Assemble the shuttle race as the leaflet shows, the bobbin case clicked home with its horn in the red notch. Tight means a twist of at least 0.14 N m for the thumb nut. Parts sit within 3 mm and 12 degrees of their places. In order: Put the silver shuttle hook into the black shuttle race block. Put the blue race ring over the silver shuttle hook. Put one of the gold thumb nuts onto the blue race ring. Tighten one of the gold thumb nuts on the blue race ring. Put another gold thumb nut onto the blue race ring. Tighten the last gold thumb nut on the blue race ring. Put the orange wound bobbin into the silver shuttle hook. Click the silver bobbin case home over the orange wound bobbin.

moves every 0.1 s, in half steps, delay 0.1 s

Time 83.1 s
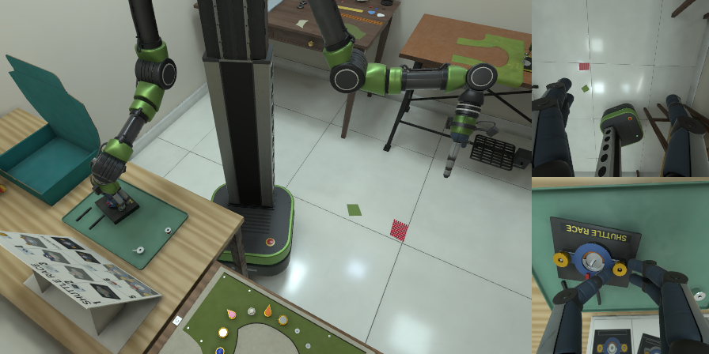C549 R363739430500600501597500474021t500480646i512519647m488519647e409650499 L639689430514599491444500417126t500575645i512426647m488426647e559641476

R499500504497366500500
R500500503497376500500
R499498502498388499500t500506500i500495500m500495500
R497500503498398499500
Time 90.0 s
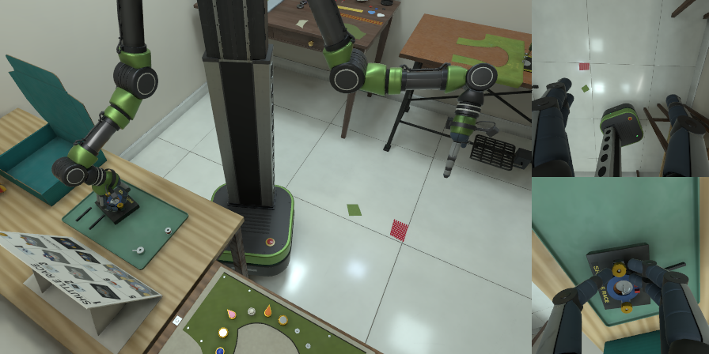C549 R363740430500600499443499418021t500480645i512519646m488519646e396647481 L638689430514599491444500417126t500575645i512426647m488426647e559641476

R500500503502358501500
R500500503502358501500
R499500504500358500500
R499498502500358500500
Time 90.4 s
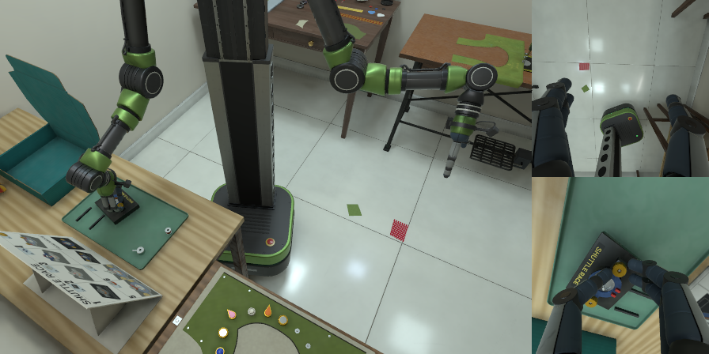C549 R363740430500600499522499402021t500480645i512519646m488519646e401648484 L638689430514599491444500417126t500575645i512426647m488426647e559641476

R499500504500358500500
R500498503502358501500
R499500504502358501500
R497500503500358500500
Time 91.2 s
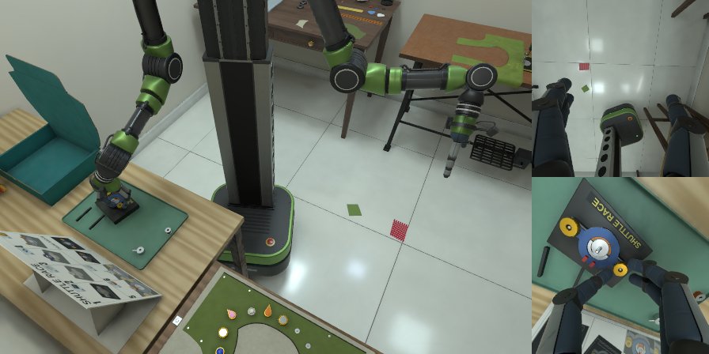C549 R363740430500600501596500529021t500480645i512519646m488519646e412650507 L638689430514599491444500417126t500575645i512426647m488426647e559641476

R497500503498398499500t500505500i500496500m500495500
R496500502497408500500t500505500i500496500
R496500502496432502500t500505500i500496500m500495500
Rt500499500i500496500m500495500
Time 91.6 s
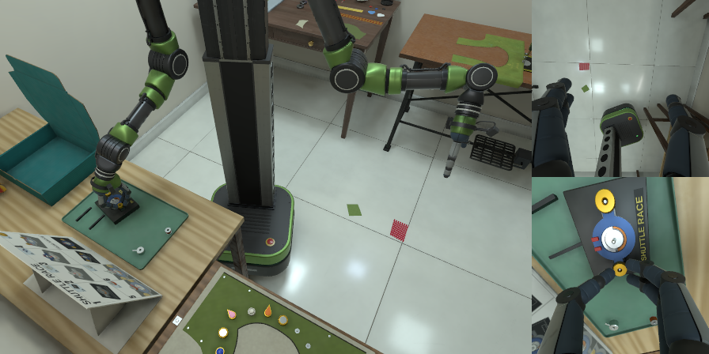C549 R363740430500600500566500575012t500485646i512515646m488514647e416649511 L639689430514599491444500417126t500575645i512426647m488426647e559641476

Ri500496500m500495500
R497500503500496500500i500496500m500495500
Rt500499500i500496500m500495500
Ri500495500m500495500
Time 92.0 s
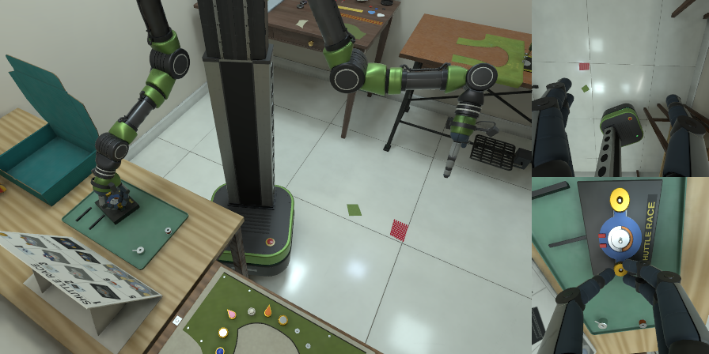C549 R363740431500600500561501579010t500483646i512511647m488509647e416649512 L639689430514599491444500417126t500575645i512426647m488426647e559641476

Rt500502500i500499500m500499500
R497500500500504500500t500508497i500495497m500494497
R497502500500524500500t500516493i500489494m500488494
R497500500501552498500t500522488i500483491m500482490
R497500500500572500500t500518491m500483491
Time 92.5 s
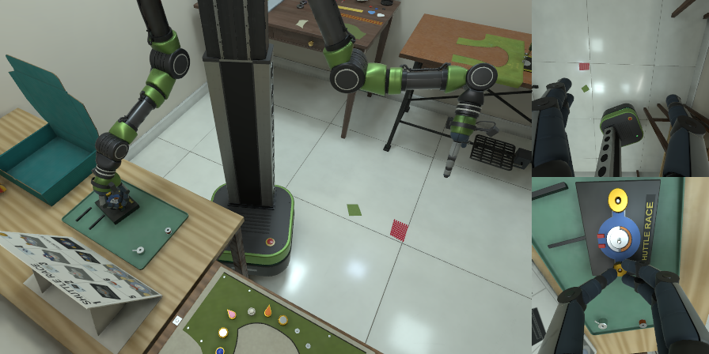C549 R363740431500600500566500575003t500489644i512510646m488508647e416649511 L639689430514599491444500417126t500575645i512426647m488426647e558641476

R497500500500592500500t500515492i500485493m500485492
R497500500499610502500t500513494i500487494m500486493
R497500500499626502500t500512494m500487493
R497500500499636502500t500515493i500486494m500485493
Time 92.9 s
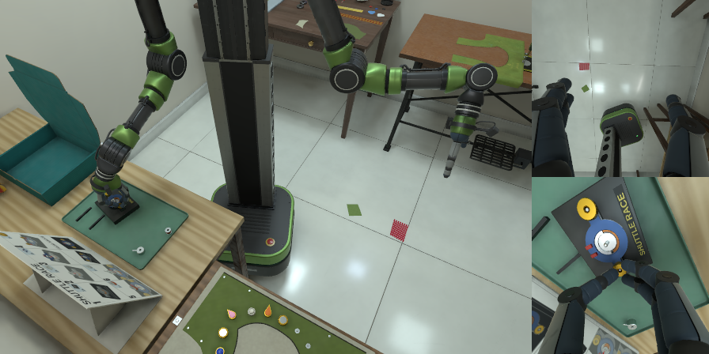C549 R363740431501600500595499530003t500489643i512510646m488508647e412650507 L638689430514599491444500417126t500575645i512426647m488426647e559641476

R497500500499642502500t500517492i500484493m500484492
R497500500500644500500t500518491i500484492m500483491
R497500500500644500500
R497500500501644498500
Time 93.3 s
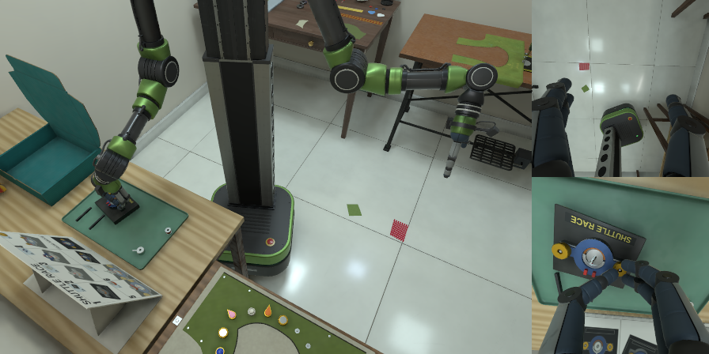C549 R363740430500600499587500451003t500489643i512510646m488508647e407650494 L639689430514599491444500417126t500575645i512426647m488426647e559641476

R499500502501644498500
R499500502501642498500
R499500502500642500500
R499500502498642499500
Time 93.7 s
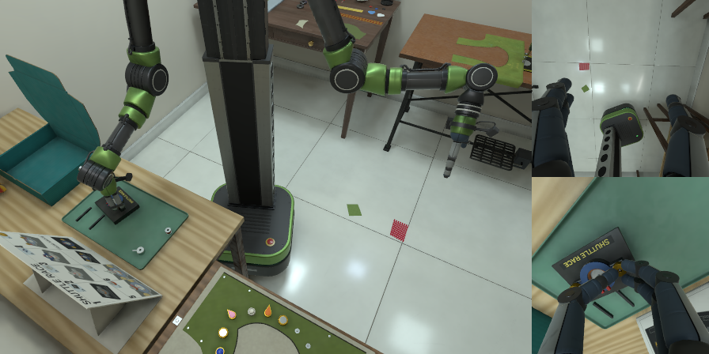C549 R363740430499600500522500403003t500489643i512510646m488508647e401648483 L638689430514599491444500417126t500575645i512426647m488426647e558641476

R499500502498644499500
R500500500498644499500
R500500500498644499500t500516492i500485493m500485492
R500500500498642499500t500514493i500487494m500486493
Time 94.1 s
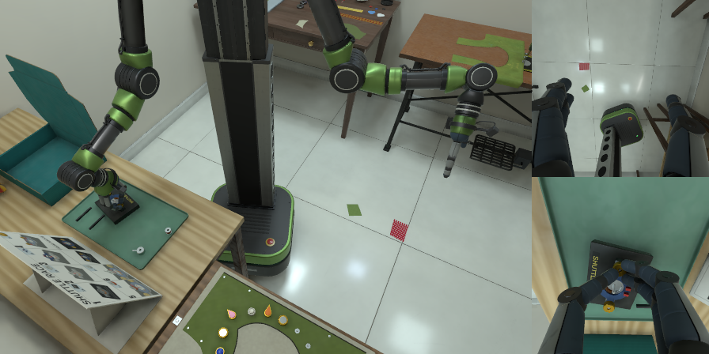C549 R363740431499600500443499418003t500489643i512510646m488508647e396647481 L638689430514599491444500417126t500575645i512426647m488426647e559641476

R500500500498630499500t500516492i500485493m500485492
R500500500498602499500t500518491i500484492m500483491
R500500500498576499500
R500500500498558499500
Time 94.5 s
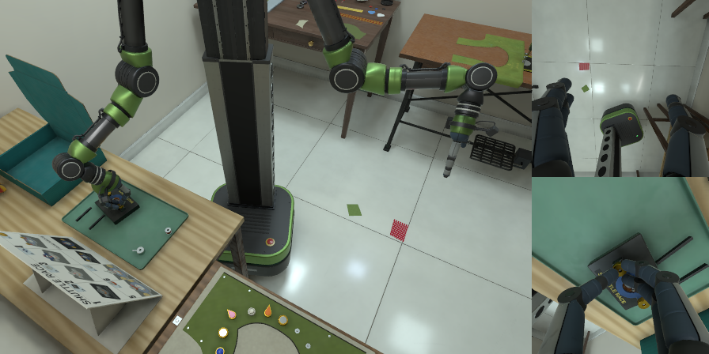C549 R363740431500600500403500475003t500489643i512510646m488508647e397648486 L638689430514599491444500417126t500575645i512426647m488426647e559641476

R500500500500552500500
R501500498499550502500
R501500498499544502500
R500500500497534500500
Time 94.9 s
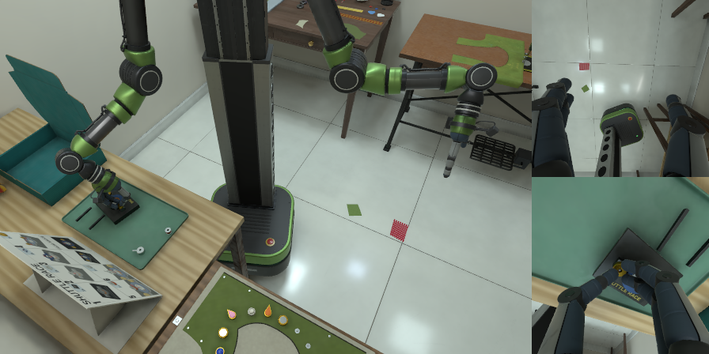C549 R363740431500600501400500506003t500489643i512510646m488508647e399649490 L638689430514599491444500417126t500575645i512426647m488426647e559641476

R498500499497524500500
R498500499497518500500
R498500499499516502500
R498500499500516500500
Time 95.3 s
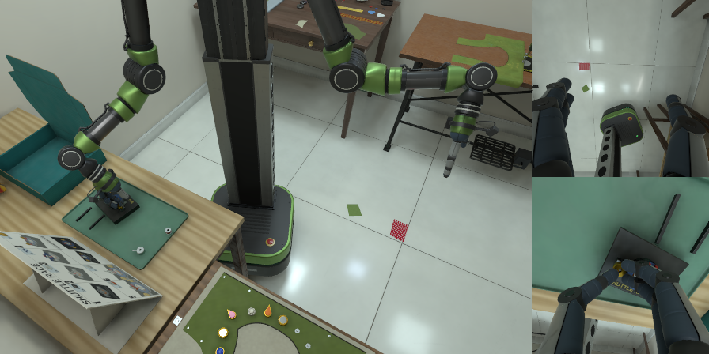C549 R363740431500600500402500521003t500489643i512510646m488508647e400649492 L638689430514599491444500417126t500575645i512426647m488426647e559641476

R498500499500516500500
R499500502500498500500
hold
hold
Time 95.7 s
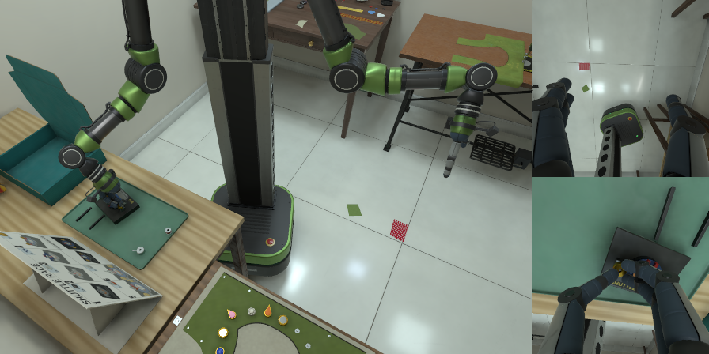C549 R363740431500600501403500526003t500489643i512510646m488508647e400649492 L638689430514599491444500417126t500575645i512426647m488426647e559641476

hold
hold
R499500502498514499500
R499500502498526499500
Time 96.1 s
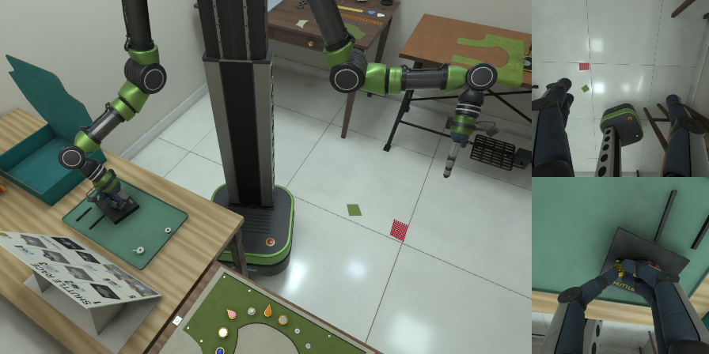C549 R363740431500600501403500525003t500489643i512510646m488508647e400649492 L638689430514599491444500417126t500575645i512426647m488426647e559641476

R499500502500528500500
hold
hold
hold
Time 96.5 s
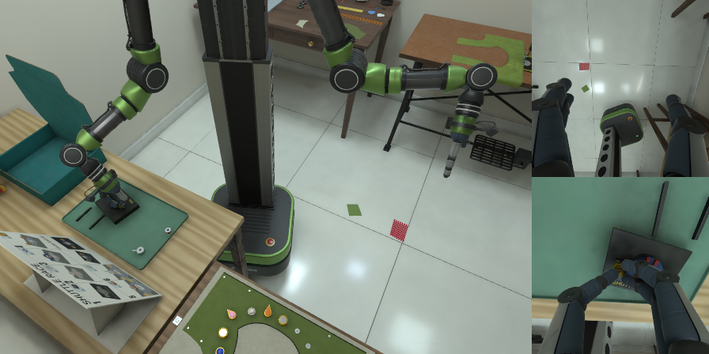C549 R363740431500600501407500537003t500489643i512510646m488508647e402649493 L638689430514599491444500417126t500575645i512426647m488426647e559641476

hold
R499500502498512499500
R499500502498522499500
R499500502500522500500
hold
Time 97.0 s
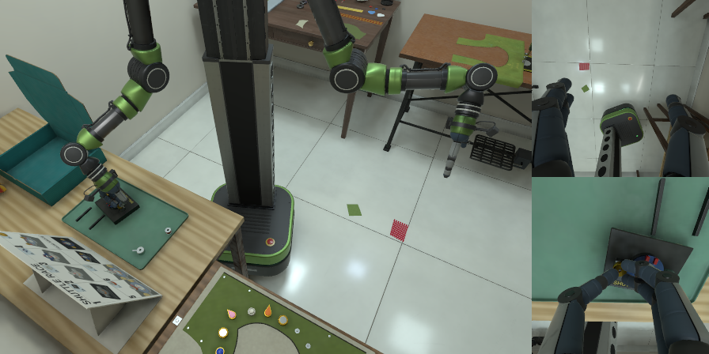C549 R363740431500600500410500544003t500489643i512510646m488508647e403650494 L638689430514599491444500417126t500575645i512426647m488426647e559641476

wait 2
Rt500517491
Rt500512494i500489495m500489494
Rt500500499i500500498m500501498
Rt500492502i500508500m500509500
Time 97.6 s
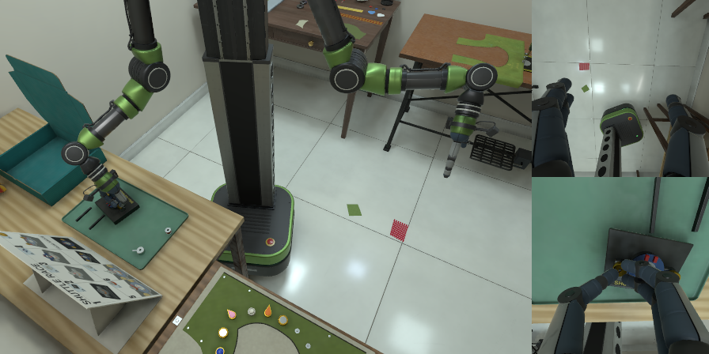C549 R363740431500600501411500546003t500489643i512510646m488509646e403650495 L638689430514599491444500417126t500575645i512426647m488426647e559641476

Rt500491502i500509500m500511500
Rt500490503i500509501m500510501
Rt500495501i500504501m500505500
Rt500499500m500501500
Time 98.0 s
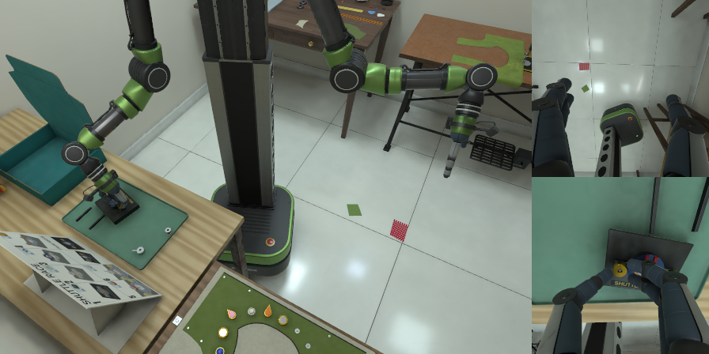C549 R363740431500600501411500546022t500479646i512519646m488519646e403650495 L638689430514599491444500417126t500575645i512426647m488426647e559641476

R500496503497500500500t500499500i500501500m500501500
R506482499497496500500i500501500
R517468495493490499500
R545468485483474502500
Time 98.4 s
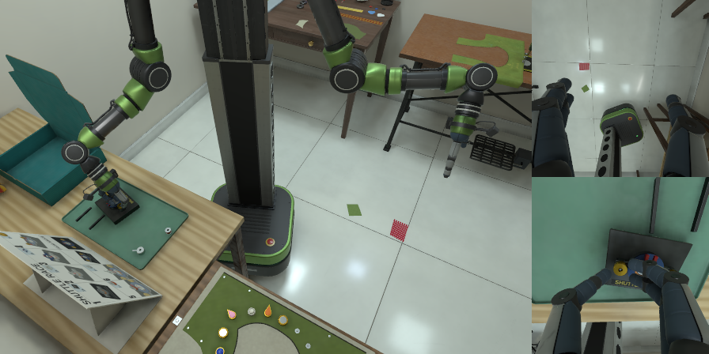C549 R364737430500600499410500544023t500479645i512520646m488519646e404650496 L638689430514599491444500417126t500575645i512426647m488426647e559641476

R574478475472458503500m500501500
R603496464463442508500
R618510459457432512500
R626522455453428517500
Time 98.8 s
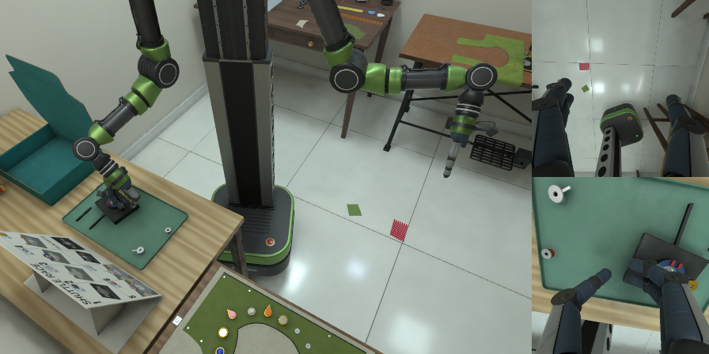C549 R379735424498598481401502516024t500479645i512520646m488520646e410650502 L638689430514599491444500417126t500575645i512426647m488426647e559641476

R626528455453430521500
R619532457456434523500
R607532463460442524500
R586526469467454522500
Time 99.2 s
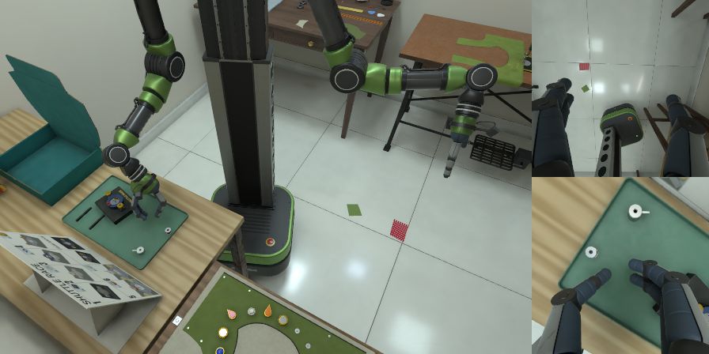C549 R399740416498590456403487479024t500479645i512520646m488520646e413650508 L639689430514599491444500417126t500575645i512426647m488426647e559641476

R563520479475466518500
R537512486484480510500
hold
hold
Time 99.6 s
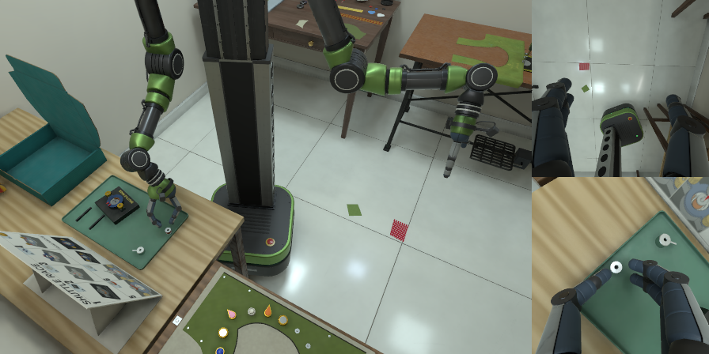C549 R408743412498584446409476466024t500479645i512520646m488520646e412650509 L638689430514599491444500417126t500575645i512426647m488426647e558641476

hold
hold
R498500499513500500500
R498500496526500500500
R499500489547498499500
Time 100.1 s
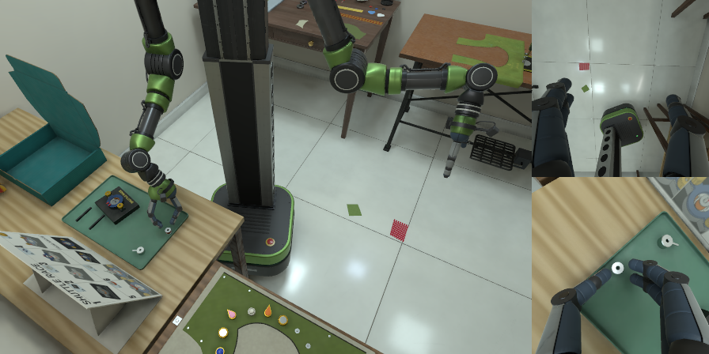C549 R408743412499587450409478465024t500479645i512520646m488520646e411650507 L638689430514599491444500417126t500575645i512426647m488426647e558641476

R500504484562498499500
R499506482571498498500
R499510482570498499500
R500516487552500498500
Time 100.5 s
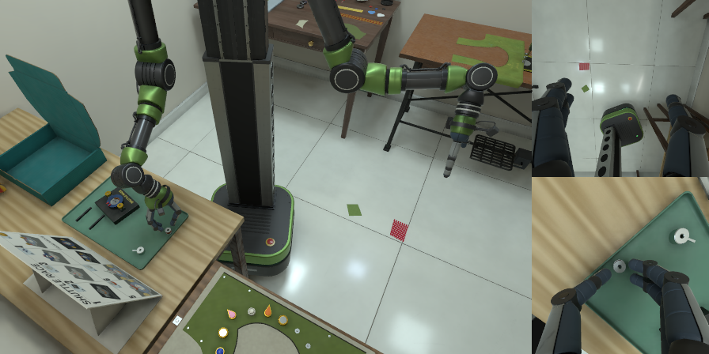C549 R408745410500599485409494459024t500479645i512520646m488520646e407649486 L638689430514599491444500417126t500575645i512426647m488426647e558641476

R499522494533500501500
R499520502516500500500
Rt500504500i500496500m500496500
R497504503t500505500i500495500
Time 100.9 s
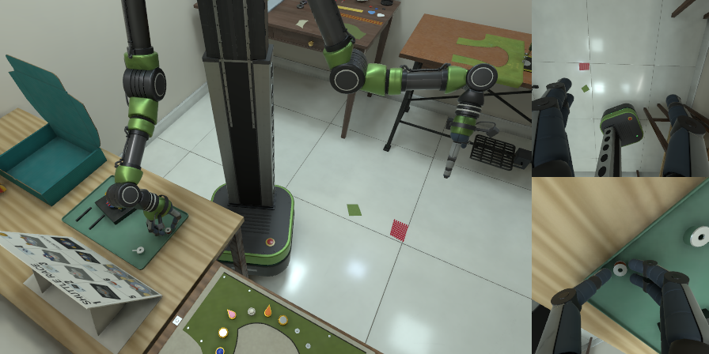C549 R408748409500600500409500458023t500479645i512519646m488520646e405646474 L638689430514599491444500417126t500575645i512426647m488426647e558641476

R499500502t500505500m500496500
Rt500505500i500495500m500496500
Rt500505500i500495500m500496500
Rt500505500i500495500m500496500
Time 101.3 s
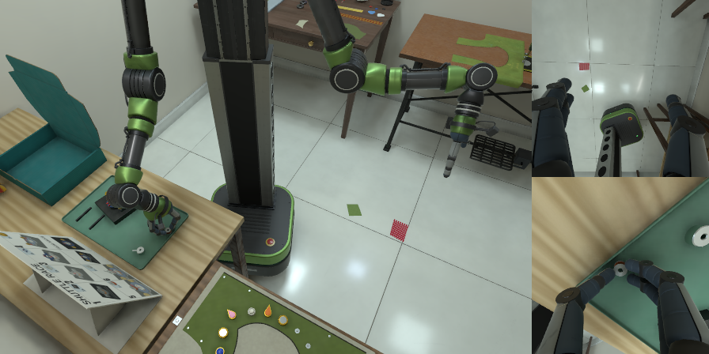C549 R408748409500600500409500458011t500485646i512513647m488515646e405646473 L638689430514599491444500417126t500575645i512426647m488426647e558641476

Rt500505500i500495500m500496500
Rt500501500i500495500m500495500
Rt500499500i500495500
Ri500499499m500495500
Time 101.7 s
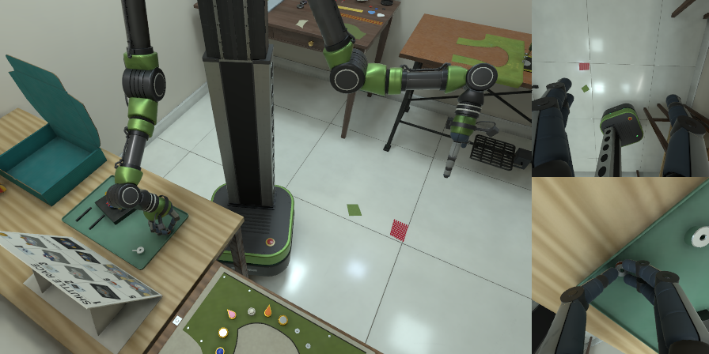C549 R408748409500600500409500458005t500488646i512510647m488510647e405646473 L639689430514599491444500417126t500575645i512426647m488426647e558641476

Rt500503499i500497499m500499500
Rt500508497i500495497m500497498
Rt500510496i500493497m500496497
Ri500493497m500495497
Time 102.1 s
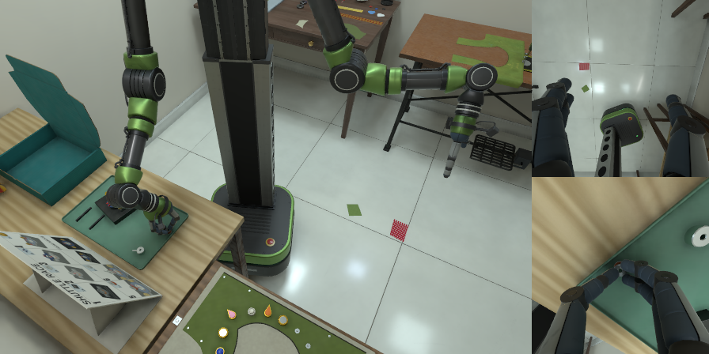C549 R408748409500600500409500458002t500490645i512509647m488509646e405646473 L638689430514599491444500417126t500575645i512426647m488426647e558641476

Rm500496498
Ri500494498
hold
Rt500506498
hold
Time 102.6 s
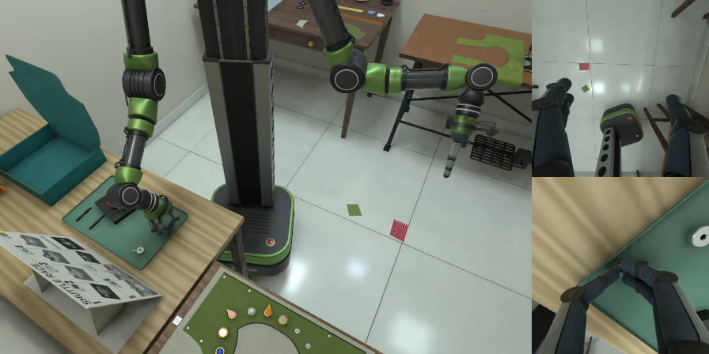C549 R408748409500600500409500458001t500490644i512509647m488509646e405646473 L638689430514599491444500417126t500575645i512426647m488426647e558641476

hold
R488488508500508500500t500507497i500493497m500495498
R472476516500520500500t500508497i500492497m500494498
R445468530500542500500t500507497i500493497m500495498
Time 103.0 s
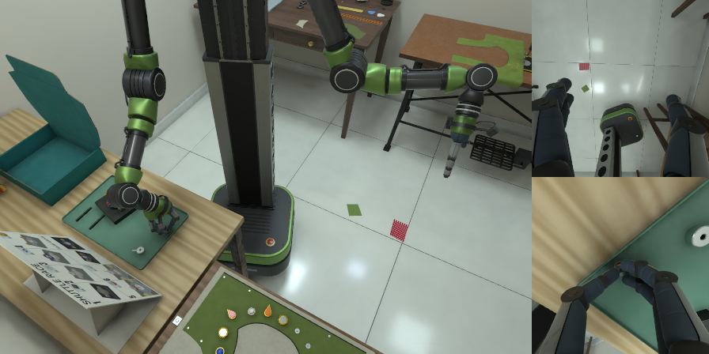C549 R407747410500600500408500460001t500490645i512509647m488509646e405646476 L639689430514599491444500417126t500575645i512426647m488426647e558641476

R421466544500562500500t500506497m500496498
R398466557500580500500
R386466562500590500500t500507497m500495498
R379468565500596500500t500508497i500492497m500494498
